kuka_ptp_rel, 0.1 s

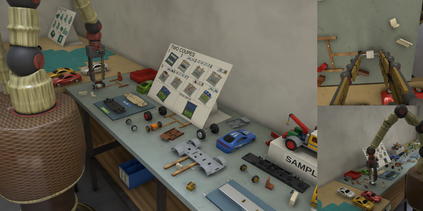R joints -36 13 30 104 0 34 -54, 430 290 71, -1 -1 -100, -100 1 1, 46. Torso joints 189. Base. Camera -157 -1096 647, 52 72 -46, 81 -58 1

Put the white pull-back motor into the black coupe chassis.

PTP_REL {A1 -0.11, A2 0.00, A3 0.04, A4 0.03, A5 -0.19, A6 -0.12, A7 0.19}
